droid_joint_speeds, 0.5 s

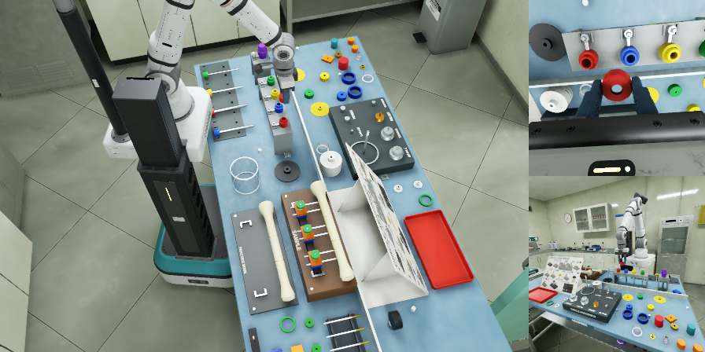R joints 86 17 124 1 39 -14, 90 -413 213, 1 0 -100, 95 30 1, 38. Torso joints 614. Base. Camera -1108 -520 1466, 56 10 -82, 10 -99 -5

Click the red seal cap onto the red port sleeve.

[0.20, 0.07, 0.02, 0.00, -0.09, -0.20, 1.00, 0.000, 0.000, 0.000, 0.000]
